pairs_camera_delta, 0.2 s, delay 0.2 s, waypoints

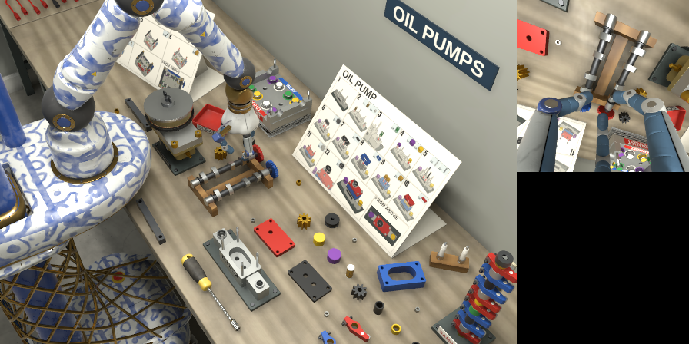R -45 -58 1536, -1 67 75, -42 -68 60, 35, tips 0 -26 146, 22 13 147, -22 13 147. Base. Camera 1236, 1 -67 -74

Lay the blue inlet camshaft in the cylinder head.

position x=+5 y=+42 z=+3 rotation rx=+0.0 ry=-5.0 rz=-5.6 grip=+1 thumb thumb_x=+0 thumb_y=+0 thumb_z=+0 index index_x=+0 index_y=+0 index_z=+0 middle middle_x=-1 middle_y=+1 middle_z=+0 | base forward=+0 left=-1 turn_left=+0.0
